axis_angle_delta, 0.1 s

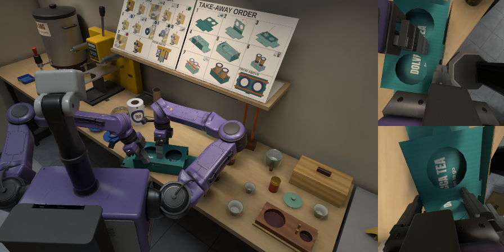R 449 -159 58, -11 2 -99, -98 16 11, 90. L 363 -97 74, -3 -43 -90, -99 16 -4, 1. Base. Camera -397 -297 867, 78 2 -62, 3 -100 1

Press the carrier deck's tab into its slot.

right position: -0.3 0.1 0.0; rotation: -0.15 0.99 0.08 0.4; gripper: 8.9
left position: 0.0 0.0 -0.2; rotation: -0.48 -0.88 0.00 0.9; gripper: 0.0
base: 0.0 0.0 0.0
